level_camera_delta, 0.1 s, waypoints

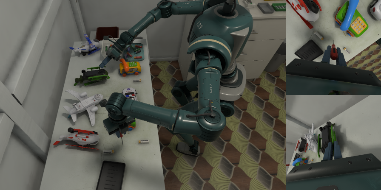R -233 788 832, -68 50 -53, -28 49 82, 6. L -90 748 387, -1 100 0, 83 1 55, 17. Base. Camera 1614, 0 79 62, 100 0 0

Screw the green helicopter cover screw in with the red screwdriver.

R500500499500500500494 L501504499501500500497 B500500500
